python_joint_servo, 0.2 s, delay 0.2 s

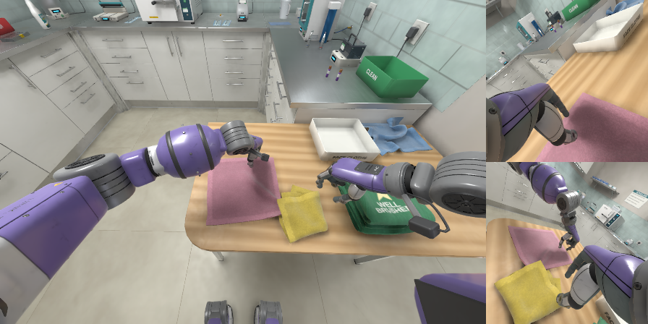R joints -45 85 51 141 64 -36 13, 362 -224 931, 8 6 -99, 76 65 11, 21, tips 15 21 124, 15 72 126, 6 44 74, -10 40 66. L joints 84 20 -78 91 33 -64 49, 545 -41 835, 0 0 -100, -91 42 0, 17, tips 15 -24 125, 15 -69 125, 6 -43 75, -10 -40 67. Torso joints 433. Base. Head 0 52. Camera 161 0 1309, 62 0 -78, 0 -100 0
right.servo_j([-0.792, 1.491, 0.897, 2.454, 1.121, -0.635, 0.226])
right.gripper.move(0.021)
right.move_thumb(0.015, 0.021, 0.124)
right.move_index(0.015, 0.072, 0.126)
right.move_middle(0.006, 0.044, 0.074)
right.move_ring(-0.010, 0.040, 0.066)
left.servo_j([1.461, 0.355, -1.358, 1.596, 0.580, -1.122, 0.856])
left.gripper.move(0.017)
left.move_thumb(0.015, -0.024, 0.125)
left.move_index(0.015, -0.069, 0.125)
left.move_middle(0.006, -0.043, 0.075)
left.move_ring(-0.010, -0.040, 0.067)
torso.move(0.433)
base.move(0.000, 0.000, 0.000)
head.move(-0.002, 0.902)

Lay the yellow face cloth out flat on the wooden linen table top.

right.servo_j([-0.792, 1.490, 0.896, 2.454, 1.122, -0.634, 0.225])
right.move_index(0.015, 0.071, 0.126)
left.servo_j([1.440, 0.350, -1.364, 1.575, 0.556, -1.096, 0.857])
left.move_thumb(0.015, -0.024, 0.124)
left.move_middle(0.006, -0.044, 0.074)
